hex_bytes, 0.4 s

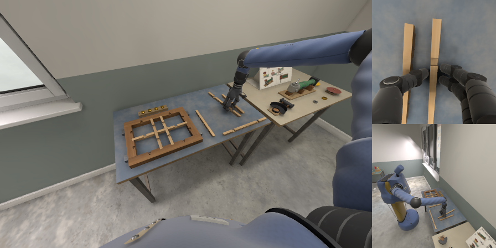R 334 621 740, -3 100 0, -85 -2 -53, 24, tips 0 -24 176, 15 23 178, -15 23 178. Base. Head -5 47. Camera 644, 0 74 68, 100 0 0

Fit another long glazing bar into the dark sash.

800800800800800800E8980084C8008007BF8018007A7801800800800800800
